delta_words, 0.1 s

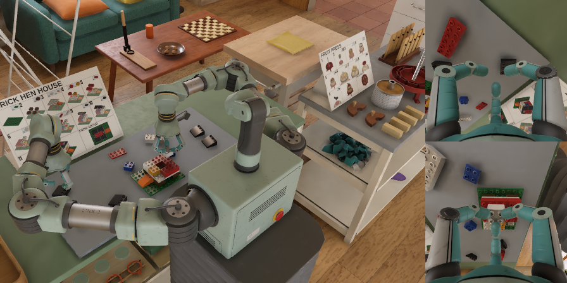R -109 1015 1125, 0 100 1, 22 1 -98, 22, tips 0 -19 133, 17 9 132, -16 9 133. L -446 1014 937, 0 100 0, -95 0 -31, 32, tips 0 24 132, 21 -12 132, -20 -12 132. Base. Camera 1965, 4 65 76, 100 -6 0

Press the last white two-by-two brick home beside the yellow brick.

R left 16 down 6 near 58 tipaway 0 close 15t500509494i486492490m515492489 L right 0 open 1t500500500i499500500m500500500 B500500500
